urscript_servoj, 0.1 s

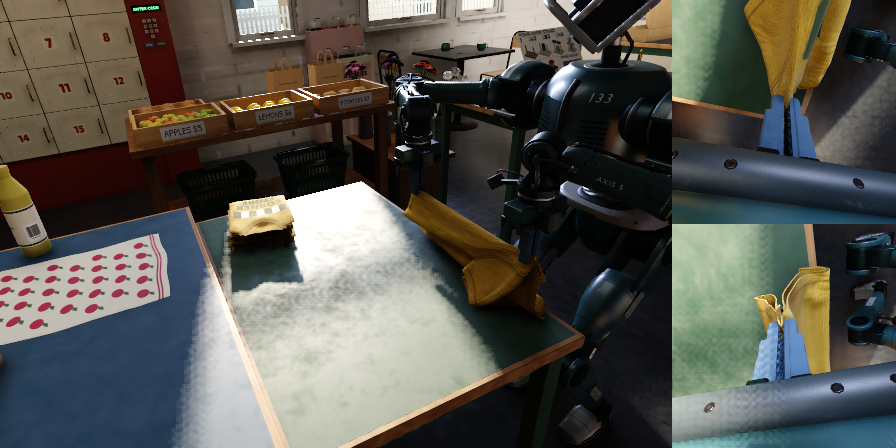R joints 91 47 -87 111 93 -94 -26, 422 -182 142, -1 0 -100, -100 0 1, 4. L joints 77 46 -69 111 86 -104 -28, 427 191 140, 0 0 -100, -100 0 0, 4. Torso joints 288. Base. Camera 1036 695 618, -35 -81 -47, -90 43 -7
servoj([1.5969, 0.8261, -1.5138, 1.9440, 1.6202, -1.6363, -0.4535]) # right
rq_move(247) # right
servoj([1.3450, 0.8097, -1.2092, 1.9353, 1.4927, -1.8065, -0.4810]) # left
rq_move(247) # left
set_torso([0.288])
set_base([0.000, 0.000, 0.0000])

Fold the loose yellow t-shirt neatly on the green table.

servoj([1.6200, 0.8455, -1.4980, 1.9942, 1.6520, -1.6597, -0.4200]) # right
rq_move(255) # right
servoj([1.4131, 0.8372, -1.2544, 1.9849, 1.5543, -1.7954, -0.4400]) # left
rq_move(255) # left
